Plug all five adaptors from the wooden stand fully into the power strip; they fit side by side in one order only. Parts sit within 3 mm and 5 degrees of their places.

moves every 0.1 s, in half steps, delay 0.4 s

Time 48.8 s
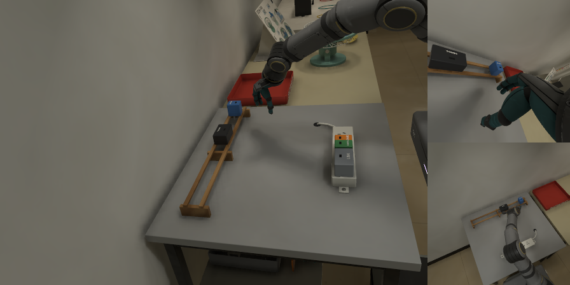C530 R513623504500600504448497586061t512502604i517576605m504576606e583542439

R436496569511442532500
R455494557509460526500
R476496538505476516500
hold
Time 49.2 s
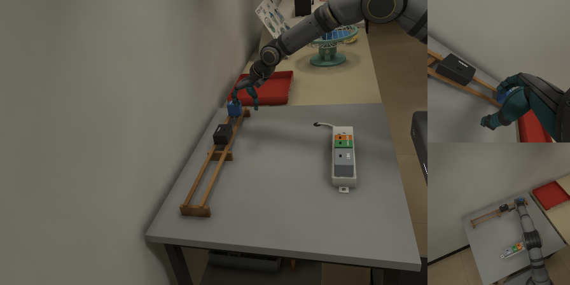C530 R498624515492600506414490550061t512502604i517576605m504576606e587551466

hold
hold
R500500500500500503500
hold
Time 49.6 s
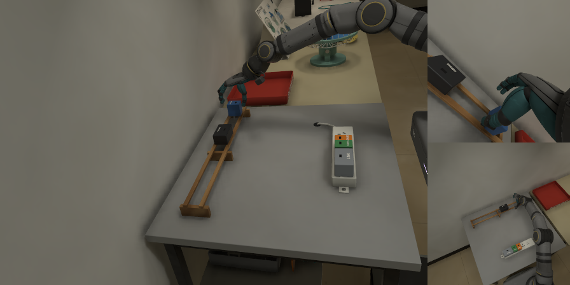C530 R491624524479597508407477528061t512502604i517576605m504576606e590562477

hold
hold
B500496500
B500484500
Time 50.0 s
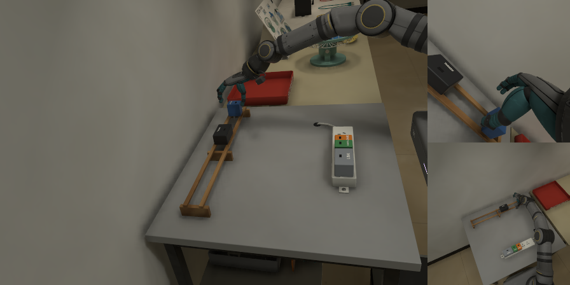C530 R490624524477597507407476527061t512502604i517576605m504576606e591563477

B500471500
B500467500
B500476500
hold
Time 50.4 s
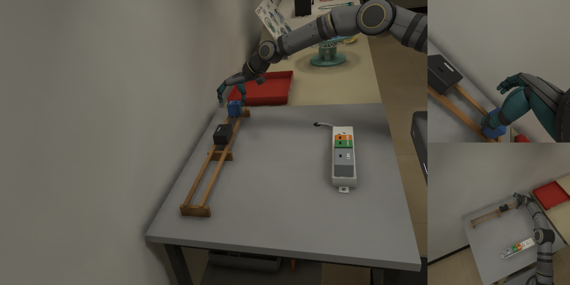C530 R490624525477597507407475527061t512502604i517576605m504576606e591563480

hold
hold
hold
hold
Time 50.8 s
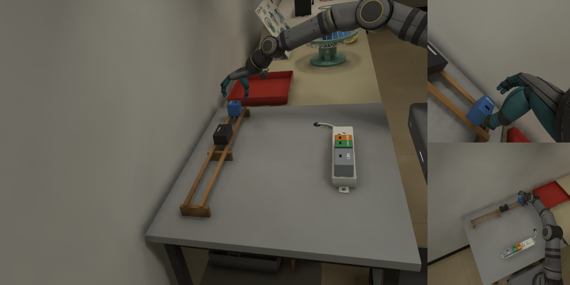C530 R494624537476597507407475527061t512502604i517576605m504576606e594563489

hold
hold
R493514500501500502500
R485528503500498503500
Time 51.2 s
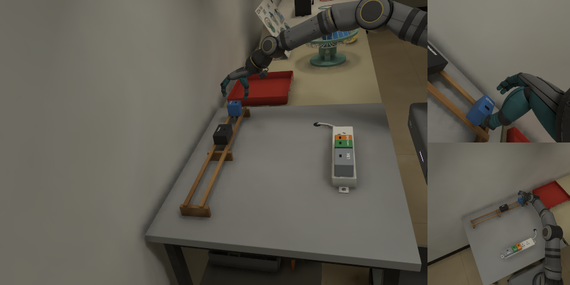C530 R494624536477597507407475527061t512502604i517576605m504576606e594563489

R484544502
R490552503t500504500i500496500m500497499
R494552502501500502500t500507500i500494500m500495499
R497546502i500494500m500495500
R498530501t500506500i500494500m500495500
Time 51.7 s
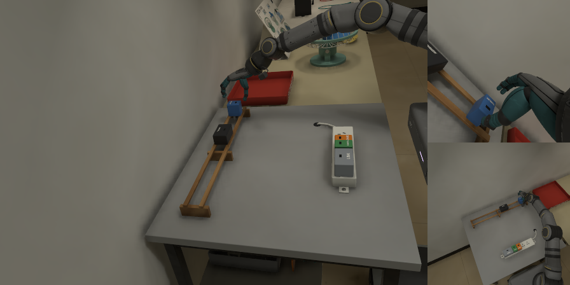C530 R492626536476597507407475527061t512502604i517576605m504576606e593567490

Rt500505500i500494500m500495500
Rt500505500i500495500m500495500
Rt500500501i501500500m500495500
Rt500501500i500499500m500500501
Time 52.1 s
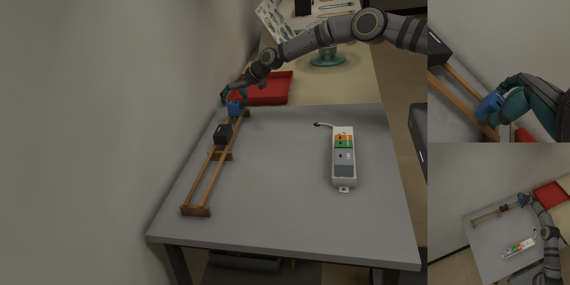C530 R491635536475597507407474526050t512508604i517570605m504572605e592572490

Rt501508500i500495500m500499500
Rt501516498i500490499m500497499
Rt501519497i500488498m500495498
hold
Rt502519497i499487498m500493499
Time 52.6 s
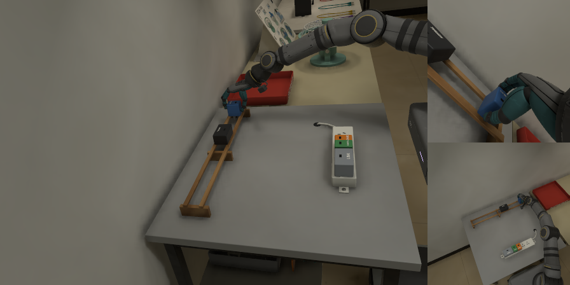C530 R491636536475597507407474526045t512510605i518567605m504568606e592572490

R500488500
R500468500
R506450491499508498500
R521442475497522492500
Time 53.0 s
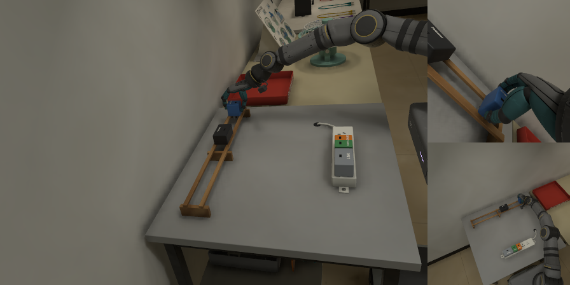C530 R491636536475597507407474527042t512512604i518566605m504567605e592572490

R542450452495542486500
R563462434493564483500
R580470427491582484500e460386316
R587468429493594490500e458422293
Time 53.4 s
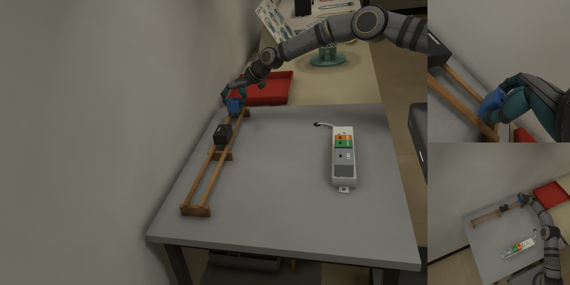C530 R492630535477597507408475530042t513511605i517566605m504566605e592566488

R585466433498600497500e464464288
R580466434503600500500e472500295
R576468432506600501500e479530312
R572472430508598501500e490546337
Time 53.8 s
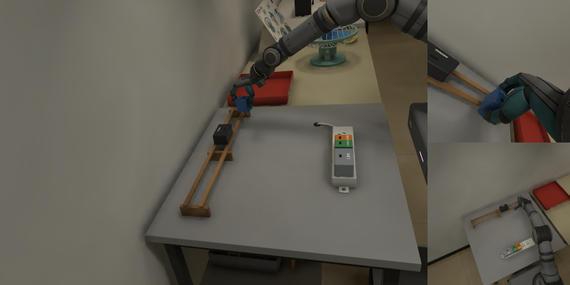C530 R503627523489599509424486564042t513511605i517566605m504566605e586547464

R571476428511598502500e495554365
R570482429512596499500e496558396
R570486429512596499500e494556425
R567492429510596497500
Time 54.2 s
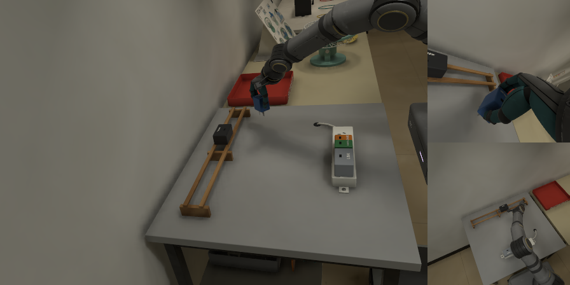C530 R517623512496599513469486594042t513511605i517566605m504566605e582548434

R568494430508598497500t500519497m500495499
R566496432506598495500
R566498434505598494500
R566500434505596494500
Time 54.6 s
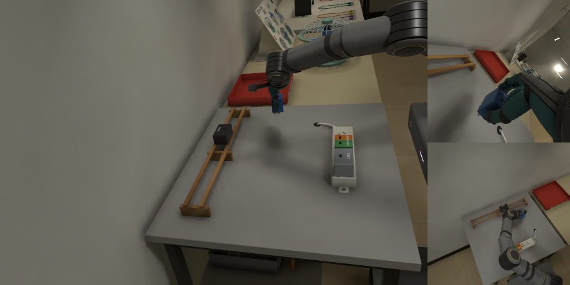C530 R528620501504598518522481596042t513511605i517566605m504566605e582556419

R566500437502596493500
R566500437501596494500
R568502440499596496500
R574504441499596496500
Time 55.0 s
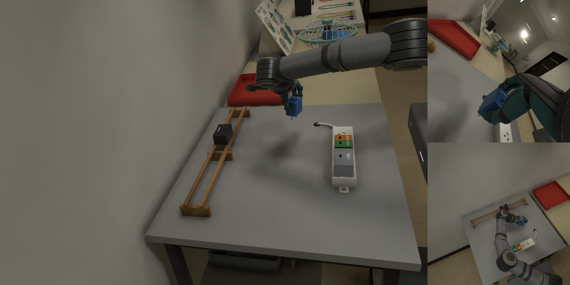C530 R539620490515597517568478570042t512511605i517566605m503566605e580562419

R581510445498594497500
R593516452497592500500e506488498
R592518460497580502500
R578518471500562503500
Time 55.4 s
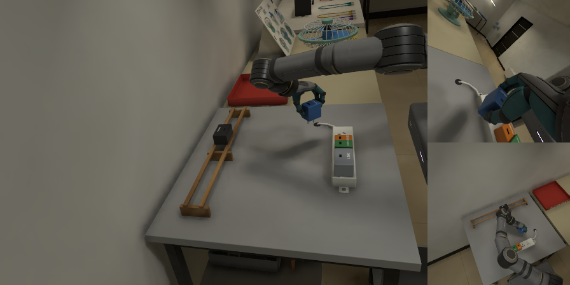C530 R551620480523597507594476526042t512511605i517566605m503566605e578564422

R553512481500542503500
R530506490
hold
hold
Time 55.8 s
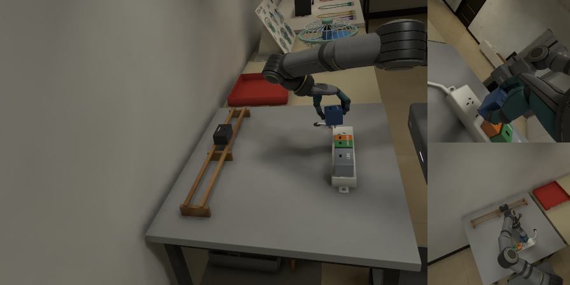C530 R565623472522597496596477482042t512511605i517566605m503566605e579561421

hold
hold
R499516498499500498500
R496530495t502519497
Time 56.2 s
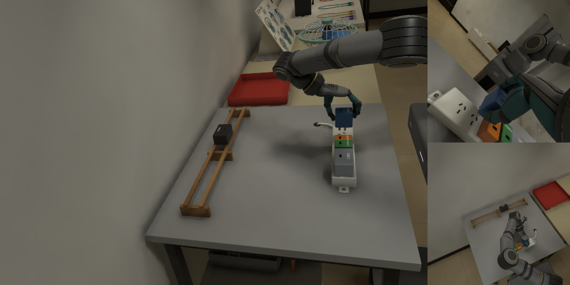C530 R568624471521598494594478472042t512511605i517566605m503566605e580560420

R495540494
R497538492
R498530494
R498522497
R500516500
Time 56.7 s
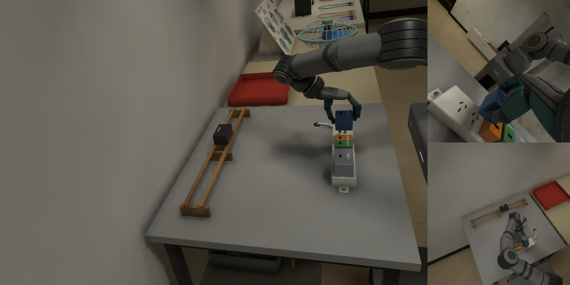C530 R568628470522597494593477472042t512511605i517566605m503566605e579562420

R498512501
R501512502
R500510500
R501508502
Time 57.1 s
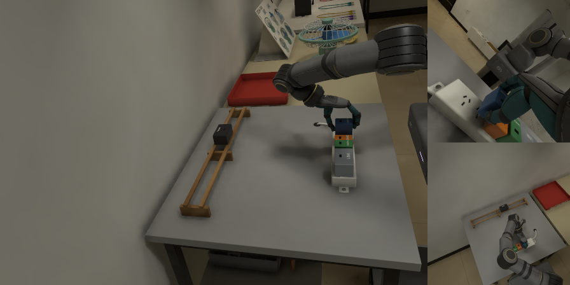C530 R568632469522597494593477472042t512511605i517566605m503566605e578564420

hold
hold
hold
Rt503523495i500486498m500493499
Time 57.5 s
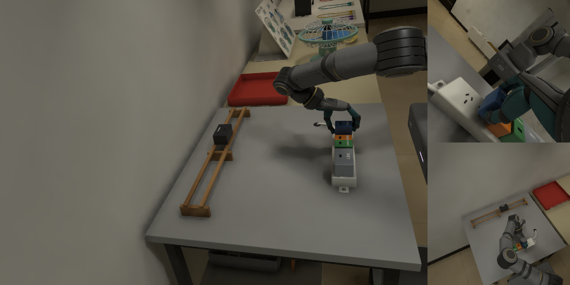C530 R568634469522597494593477472042t512511605i517566605m503566605e578565421

R500504500t504532491i500480496m500490498
R500510500t504533490i500479495
R500514500t504534490i499477495m501488497
R501514502
R501516502
R501516502
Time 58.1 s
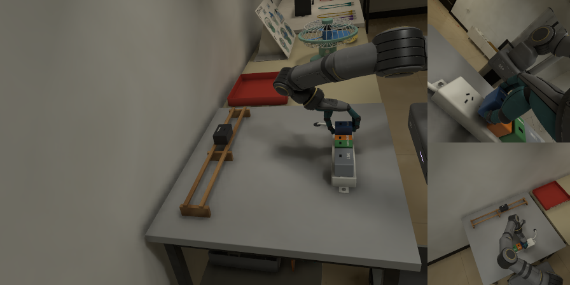C530 R568634469522597494593477472041t512512604i518566605m503566605e578565421

R501516502
R501518502
R501522502
R501524502
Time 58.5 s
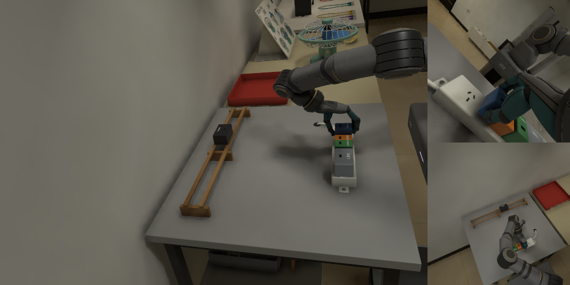C530 R567636469522597494593477472041t513512605i517566605m504566605e577566421

R503524500
R503524500
R503526500
R500500503500500500500
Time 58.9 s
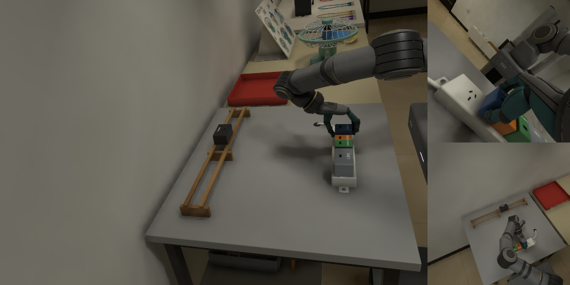C530 R567637469522597494593477472041t512512604i517566605m504566605e577567421

R501498502
R501500502499500498500
hold
hold
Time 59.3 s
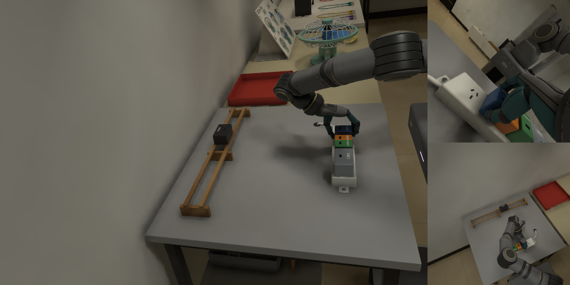C530 R567638469521597494593478472041t512513604i517566605m504566605e577567421

hold
R503502500t503532491i500478494
Rt501516497i500489498m500494499
R503500500t501500500i499500500m500500501
Rt500499500i500501500m500501500
